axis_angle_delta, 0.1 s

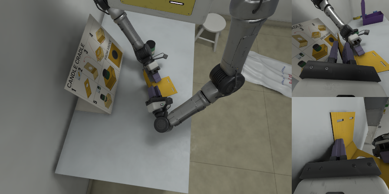R 5 32 15, 55 62 -56, 37 42 83, 0. L 139 28 148, -86 -48 15, -49 72 -49, 17. Base. Camera 546 72 955, -41 -8 -91, -23 97 2

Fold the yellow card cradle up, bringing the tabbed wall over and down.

right position: 0.1 -0.3 -0.7; rotation: -0.79 0.55 -0.28 1.2
left position: -0.9 1.8 0.1; rotation: -0.92 -0.29 -0.25 10.2; gripper: 1.5
base: 0.0 0.0 0.0
